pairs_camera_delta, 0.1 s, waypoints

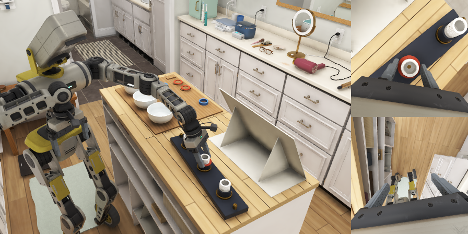R -370 96 1072, 0 83 55, -61 44 -66, 110. L 118 173 1214, 36 87 34, -47 48 -74, 57. Base. Camera 881, 0 -83 -55

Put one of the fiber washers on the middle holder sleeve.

R: position x=+1 y=+0 z=+0 | L: position x=+0 y=+0 z=+0 rotation rx=+0.0 ry=+0.0 rz=+0.1 grip=+10 | base forward=+0 left=+0 turn_left=+0.0
